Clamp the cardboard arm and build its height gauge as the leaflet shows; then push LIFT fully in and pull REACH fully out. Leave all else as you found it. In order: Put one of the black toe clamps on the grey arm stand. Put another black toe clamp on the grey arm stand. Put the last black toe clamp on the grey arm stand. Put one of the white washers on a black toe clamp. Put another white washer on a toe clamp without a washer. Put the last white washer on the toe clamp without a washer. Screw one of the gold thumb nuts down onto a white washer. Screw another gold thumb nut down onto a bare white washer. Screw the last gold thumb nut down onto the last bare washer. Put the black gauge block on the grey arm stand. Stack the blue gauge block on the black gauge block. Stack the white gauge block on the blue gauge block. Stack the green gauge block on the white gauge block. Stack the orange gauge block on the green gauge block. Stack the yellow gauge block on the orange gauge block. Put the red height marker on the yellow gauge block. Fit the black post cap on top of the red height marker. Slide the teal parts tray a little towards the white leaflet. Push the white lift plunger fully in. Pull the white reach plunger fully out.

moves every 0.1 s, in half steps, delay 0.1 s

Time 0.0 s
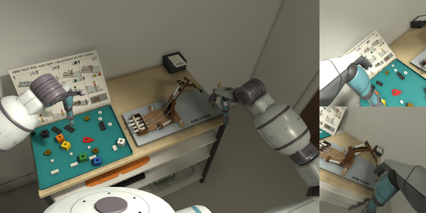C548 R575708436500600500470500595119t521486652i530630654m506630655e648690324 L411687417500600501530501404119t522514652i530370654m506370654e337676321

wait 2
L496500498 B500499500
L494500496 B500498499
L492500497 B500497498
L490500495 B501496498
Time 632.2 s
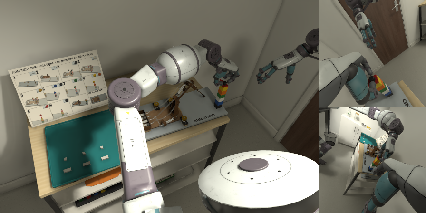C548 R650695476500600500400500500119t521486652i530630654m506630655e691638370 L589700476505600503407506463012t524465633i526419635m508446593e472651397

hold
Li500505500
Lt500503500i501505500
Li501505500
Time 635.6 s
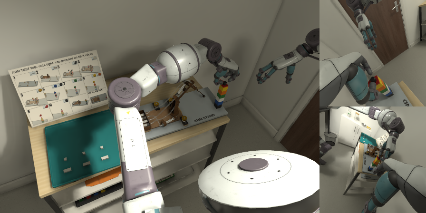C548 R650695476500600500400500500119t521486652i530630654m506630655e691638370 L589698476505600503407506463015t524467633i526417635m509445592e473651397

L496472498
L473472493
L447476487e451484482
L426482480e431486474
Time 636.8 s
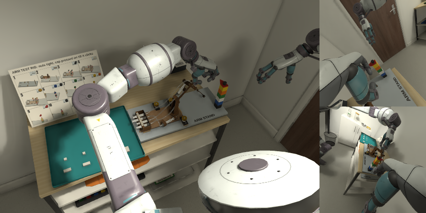C548 R650695476500600500400500500119t521486652i530630654m506630655e691638370 L559692468505600503407506463015t524467633i526417635m509445593e446649387

L487506495
L493504497
hold
hold
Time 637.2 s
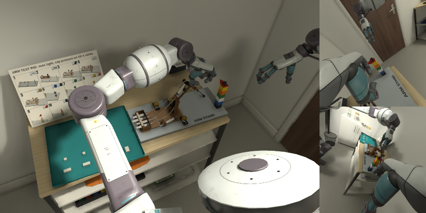C548 R650695476500600500400500500119t521486652i530630654m506630655e691638371 L557693467505600503407506463015t524467633i526417635m509445593e443650385

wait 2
Lt505498501i499496502m500500501
Lt531483503i499479510m499501518
Lt554461494i501439506m497464555
Lt555440477i507422490m497399553
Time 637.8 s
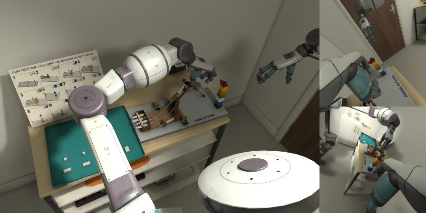C548 R650695476500600500400500500119t521486652i530630654m506630655e691638370 L557693467505600503407506463013t542459637i524404643m508447604e443650385

Lt529430462i509432476m499375517
Lt499441462i511464477m501406482
L497500501t488464474i507486487m501460478
Lt494487488i503500500m500492493
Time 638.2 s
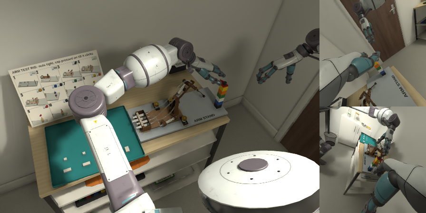C548 R650695476500600500400500500119t521486652i530630654m506630655e691638371 L557693467505600503407506463038t584382597i535326623m506322636e443650385

Lt497508506i493527523m499526516
Lt491527517i488568537m499584519
Lt476544517i490601528m501618479
Lt462553503i497589509m503595445
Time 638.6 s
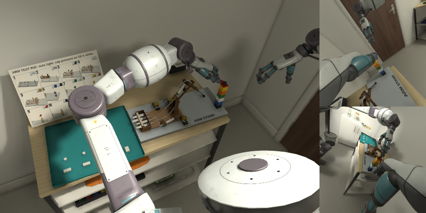C548 R650695476500600500400500500119t521486652i530630654m506630655e691638370 L556693467505600503407506463000t573391605i526368652m505375655e443650385

Lt462545493i502554496m502544444
Lt475529494i501518496
Lt487512495i500504499m501501491
Lt496502496i500504499
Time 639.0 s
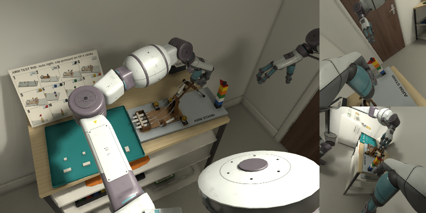C548 R650695476500600500400500500119t521486652i530630654m506630655e691638370 L556693467505600503407506463000t533443603i525438654m508445595e443650385

L487500495t498502498i501504499e487494490
L460502488t499501498i500502499e462498476
L428506481501498498500i500501500e441508465
L407510474i500501500e423518451
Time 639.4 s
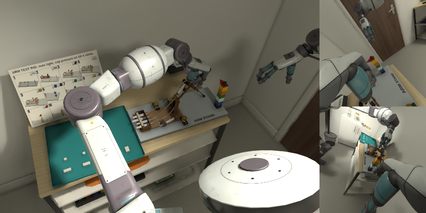C548 R651695476500600500400500500119t521486652i530630654m506630655e691638370 L551694466505600503407506463000t530445600i526441653m509445593e440650383

L395514472501498498500i500500501e421520446
L395516472e424520443
L397518471499500497500e427522440
L397516471499500497500
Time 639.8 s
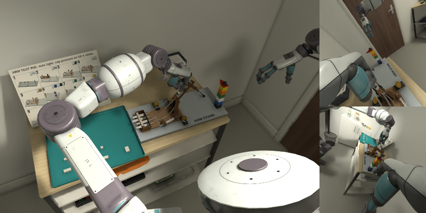C548 R650695476500600500400500500119t521486652i530630654m506630655e691638371 L528697460507600505408508461000t530445600i526441653m509445593e423654371

L396518470
L395518472500498500500e442524437
L395520472e445520434
L397520471499498497500e449520434
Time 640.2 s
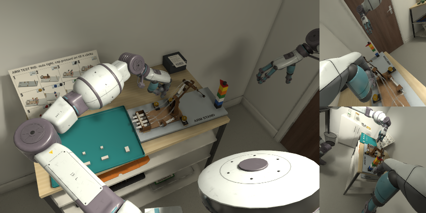C548 R650695476500600500400500500119t521486652i530630654m506630655e691638370 L505701453508600506409510460000t530445600i526441653m509445593e408660357

L397522471e451522430
L397520472e455520430
L397522471500498500500e463522437
L397520473e465520434
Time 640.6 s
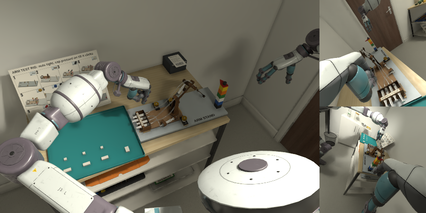C548 R650695476500600500400500500119t521486652i530630654m506630655e691639371 L483705447510599506409511460000t530445600i526441653m509445593e397664342

L397522471499498497500e468518435
L397524471e472516437
L397522473500500500500e476516438
L399522473500500500500e479514441
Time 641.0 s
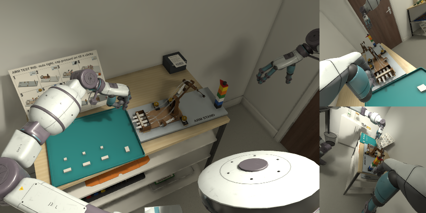C548 R650695476500600500400500500119t521486652i530630654m506630655e691638370 L460710440511599507410513458000t530445600i526441653m509445593e390669327

L397524471498498499500e482512445
L397526471500498500500e485512448
L399522473501498498500e487508453
L397524471
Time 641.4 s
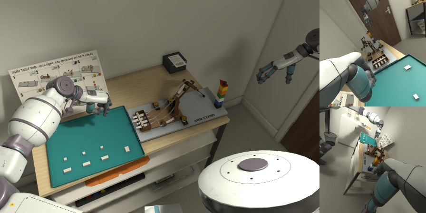C548 R650695476500600500400500500119t521486652i530630654m506630655e691638370 L438715434512599508411514458000t530445600i526441653m509445593e386672315

L397526471
L399526473500498500500
L399526473501498498500
L397526471
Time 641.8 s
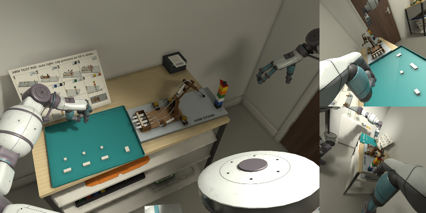C548 R650695476500600500400500500119t521486652i530630654m506630655e691639370 L415721428513599508411516457000t530445600i526441653m509445593e384674306

L399528471e498500480
L401528472500498500500e498498490
L407526474
L417526476500498500500
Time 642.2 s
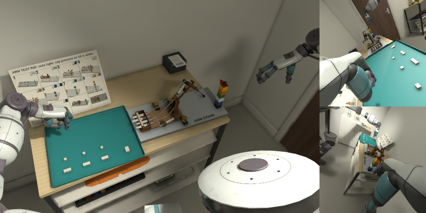C548 R650695476500600500400500500119t521486652i530630654m506630655e691638370 L393727422515598509412517456000t530445600i526441653m509445593e383675301

L430522480
L443520485
L457518489500500500500
L469516491
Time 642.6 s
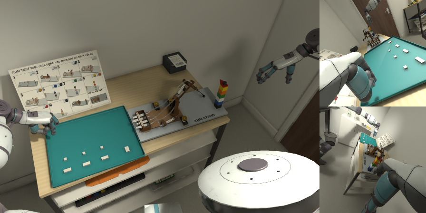C548 R650695476500600500400500500119t521486652i530630654m506630655e691638371 L379732418515598510412518455000t530445600i526441653m509445593e383677301

L477512493
L484510496
L490506498
L496504500
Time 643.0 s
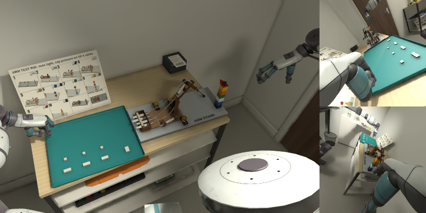C548 R650695476500600500400500500119t521486652i530630654m506630655e691638370 L374734416516598510412518456000t530445600i526441653m509445593e383677302

hold
L500500500
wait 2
L500516500
L500530500
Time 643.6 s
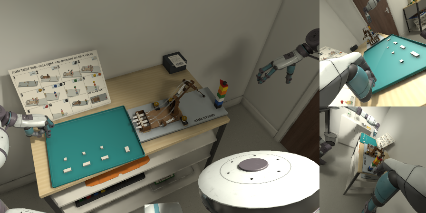C548 R650695476500600500400500500119t521486652i530630654m506630655e691638371 L374735416515598510412518455000t530445600i526441653m509445593e383677302

L499530502
L499522502
L500516500
L501512498
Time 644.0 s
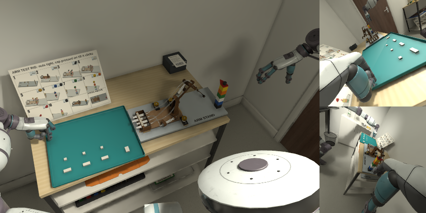C548 R650695476500600500400500500119t521486652i530630654m506630655e691638370 L373740417515598510412518455000t530445600i526441653m509445593e383679303

L494508498
L490502498e500494504
L486500497
L483500495
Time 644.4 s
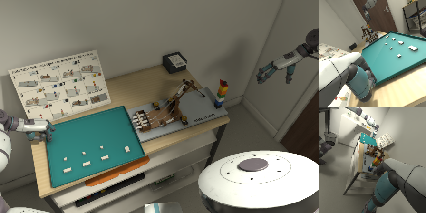C548 R650695476500600500400500500119t521486652i530630654m506630655e691638370 L372742416515598510412518455000t530445600i526441653m509445593e383679304

L479502493
L474500494i500499500
L471502492i499500500
L469502492i500502500
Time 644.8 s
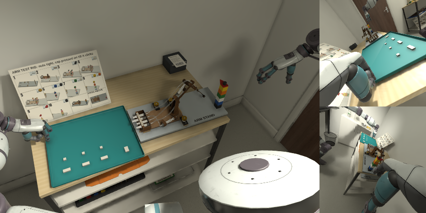C548 R651695475500600500400500500119t521486652i530630654m506630655e691638370 L369742415515598510412518456000t530445600i525436655m509445593e384679305

L471500492i501505499
L471500492i501507498
L473502491i501508497
L474502494i501508497
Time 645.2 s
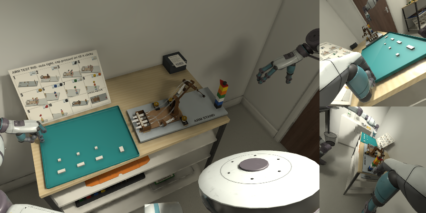C548 R650695476500600500400500500119t521486652i530630654m506630655e691638370 L362742413516598510412518456000t530445600i525436655m509445593e384679307

L474500494i501507498
L477498493i501508497
L489490495i501507498
L502480501
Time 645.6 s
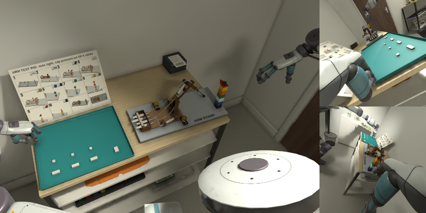C548 R650695476500600500400500500119t521486652i530630654m506630655e691638370 L357742412516598510412518455000t530445600i526440654m509445593e385680309

L512468503i501505498
L517462505i500500501
L519458506i499497501e497482492
L517462505i499496501
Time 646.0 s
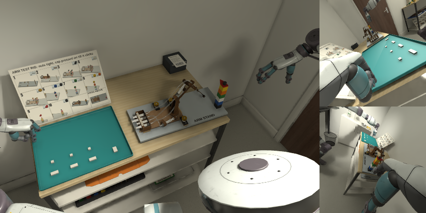C548 R650695476500600500400500500119t521486652i530630654m506630655e691638371 L359736412515598510412518455000t530446600i527444652m509445593e384678307

L509478504i500499500
L502496501
Li500499500
hold
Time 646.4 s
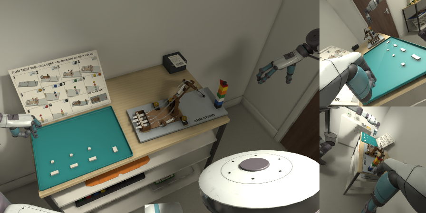C548 R650695475500600500400500500119t521486652i530630654m506630655e691638370 L361731413515598510412518455000t530446600i526441653m509445593e384676306

hold
hold
L529500503
L561502510
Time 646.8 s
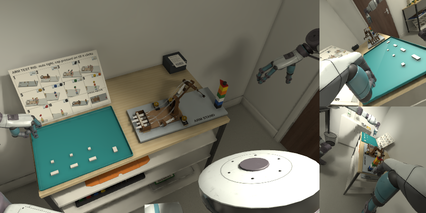C548 R650695476500600500400500500119t521486652i530630654m506630655e691638370 L362731413515598510412518455000t530446600i526441654m509445593e384676306

L585500514
L600500515500502500500
L609500515
L610500517501502498500
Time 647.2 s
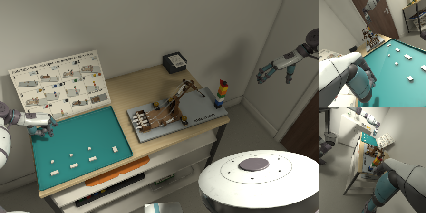C548 R650695475500600500400500500119t521486652i530630654m506630655e691638371 L381731416514599509412517456000t530446600i526441653m509445593e383676300

L608500516
Re498500499 L608498516501502498500e499494497
L609498515501504498500
L614496517
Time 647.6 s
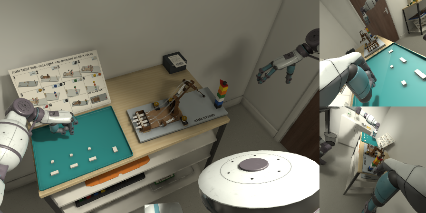C548 R650695476500600500400500500119t521486652i530630654m506630655e691638371 L404731420514599508411517457000t530446600i526441653m509445593e383676298

L612498516501502498500
L608500516
L608500516501502498500
L608500516e505498530
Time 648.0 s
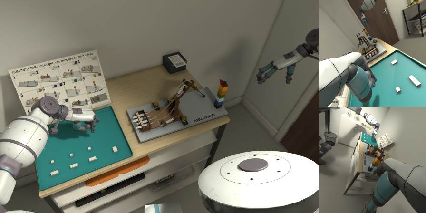C548 R650695475500600500400500500119t521486652i530630654m506630655e691638370 L429731423515599508410517459000t530446600i526441653m509445593e383676300

Re502506501 L606504516501502498500e508494534
L603504517e507494540
L593506515501502498500
L583506513
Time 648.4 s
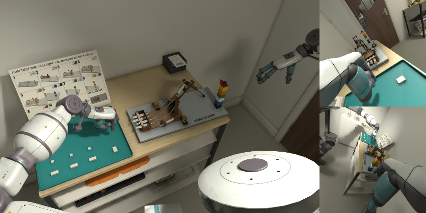C548 R650695475500600500400500500119t521486652i530630654m506630655e691639371 L452732427515599508410517460000t530446600i526441653m509445593e384675308

L569508511501502498500
L557508508
L545508506
L535508504
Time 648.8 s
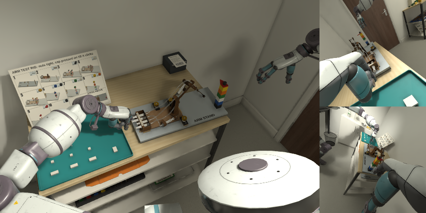C548 R650695476500600500400500500119t521486652i530630654m506630655e691639371 L466733429516598507409517461000t530446600i526441653m509445593e386676316

L524506504
L516506502503502499500
L508504501
L504502500500500500500
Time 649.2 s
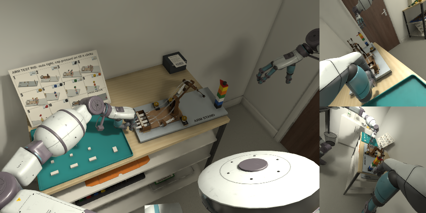C548 R650695476500600500400500500119t521486652i530630654m506630655e691639371 L471735429516598508409518462000t530446600i526441653m509445593e387677319

L502500501
hold
hold
hold
L509502504e503496508
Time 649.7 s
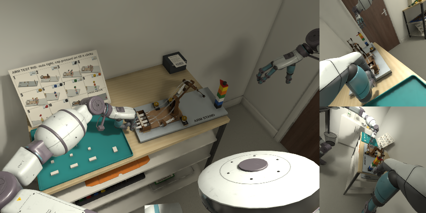C548 R650695476500600500400500500119t521486652i530630654m506630655e691639370 L471735430516598508409518462000t530446600i526441653m509445593e387677319

L518506508e505494515
L517506507
L511504505
L509498504
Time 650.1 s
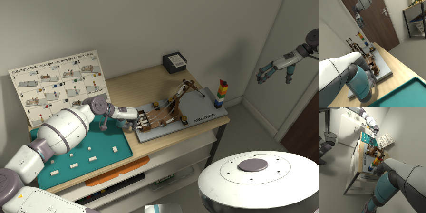C548 R650695475500600500400500500119t521486652i530630654m506630655e691639371 L474736431516598508409518462000t530446600i526441653m509445593e388676321

L508500501
L509500504
L511500505i499497501
L511500505
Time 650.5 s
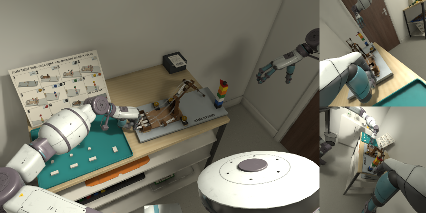C548 R650695475500600500400500500119t521486652i530630654m506630655e691639371 L475736431516598508409518462000t530447600i526442653m509445593e388676322

L509500504
L509500504i499496501
L509500504
L511500505i499496501
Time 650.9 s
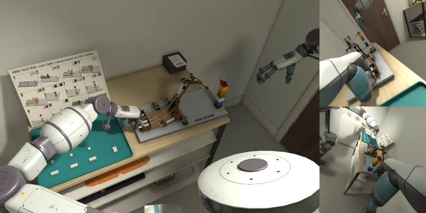C548 R650695475500600500400500500119t521486652i530630654m506630655e691639371 L477735432516598508409518462000t530446600i526442653m509445593e389676324

L511500505i499495502
hold
Li499493502
hold
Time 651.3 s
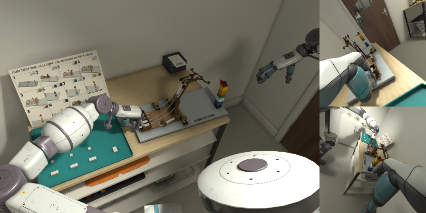C548 R650695475500600500400500500119t521486652i530630654m506630655e691639371 L478735432516598508409518462000t530446600i526444652m509445593e389676325

Li498491503
hold
Li498490503
L498500499i498490503
L493498497
L489498495i498489504
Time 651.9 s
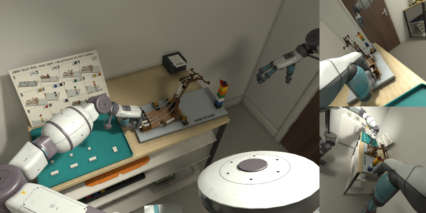C548 R650695475500600500400500500119t521486652i530630654m506630655e691639371 L478735432516598508409518462000t530445600i526443652m509445593e389676324

L489498495i498489503
Li498491502
Li499495501
L499500502i500499501
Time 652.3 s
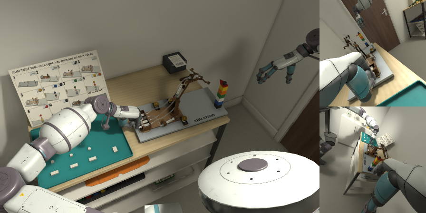C548 R650695475500600500400500500119t521486652i530630654m506630655e691639370 L476735431516598508409518462000t530445600i525434655m509445593e388677322

Li500501500
hold
L500490500
L500474500i501505499
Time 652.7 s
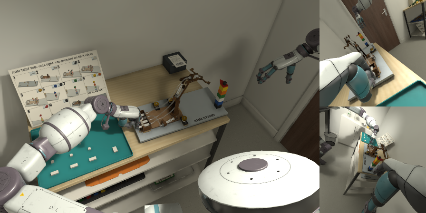C548 R650695476500600500400500500119t521486652i530630654m506630655e691639370 L476735432516598508409518462000t530445600i525434655m509445593e388677323

L502470505i501505499
L505476513i501505499e507488516
L509486525i500503499e508488523
L512494533
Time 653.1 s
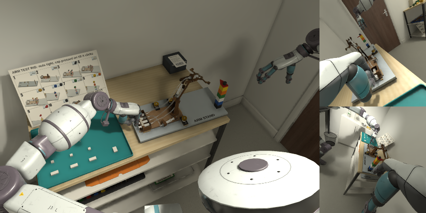C548 R650695475500600500400500500119t521486652i530630654m506630655e691638370 L476729433516598508409518462000t530445600i526438654m509445593e389675324

L512504529
L508504518i500501500
L501506507
hold
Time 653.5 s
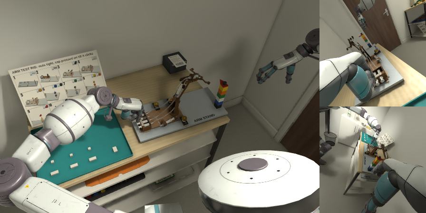C548 R650695476500600500400500500119t521486652i530630654m506630655e691639371 L479729438516598508409518462000t530445600i526440654m509445593e391675329

hold
hold
L500506500
L500510500
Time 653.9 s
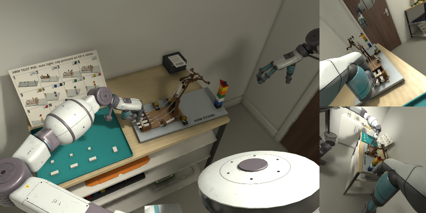C548 R650695476500600500400500500119t521486652i530630654m506630655e691639371 L479730439516598508409518462000t530446600i526440654m509445593e391675329

L500512500
L500510500
L498508499
L496504498
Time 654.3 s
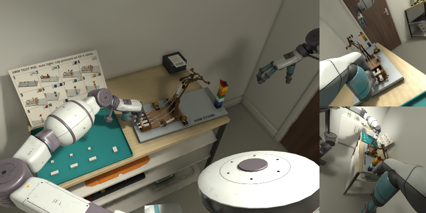C548 R650695476500600500400500500119t521486652i530630654m506630655e691639371 L479732439516598508409518462000t530446600i526440654m509445593e391676330

L496506498
L494508498
L494508498
L494510498
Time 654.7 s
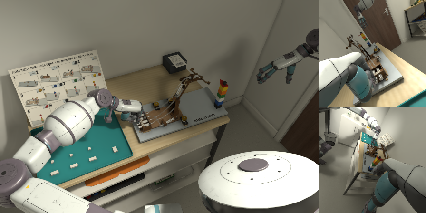C548 R650695475500600500400500500119t521486652i530630654m506630655e691639370 L478732439516598508409518462000t530446600i526439654m509445593e391676329

L493510497
L493510497
L493510497i500503499
L493510497
